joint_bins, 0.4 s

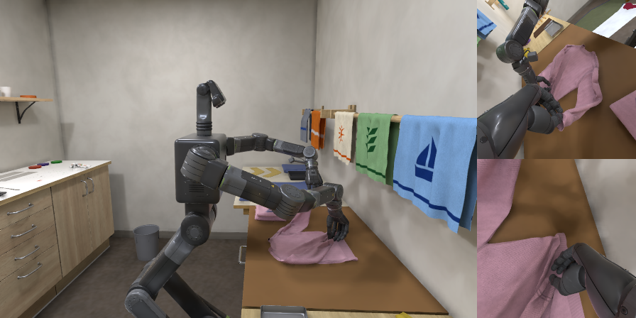R joints 67 0 -74 53 59 -70 5, 541 45 825, -24 -24 -94, 67 66 -34, 7, tips 15 39 122, 21 60 125, 4 61 125, -13 61 121, -27 63 110. L joints 91 53 -100 83 123 -65 -70, 485 251 947, 1 5 -100, 0 100 5, 0, tips 14 -44 122, 21 -55 125, 4 -54 124, -12 -51 121, -27 -52 109. Torso joints 321. Base. Camera 209 -1154 1390, -6 98 -18, 100 6 -1

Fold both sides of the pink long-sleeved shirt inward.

128 131 131 135 127 133 129 64 128 125 128 128 132 128 128 131 128 128 131 128 128 132 128 128 128 128 128 128 128 128 0 128 128 128 128 128 128 128 128 128 128 128 128 128 128 128 128 128 128 128
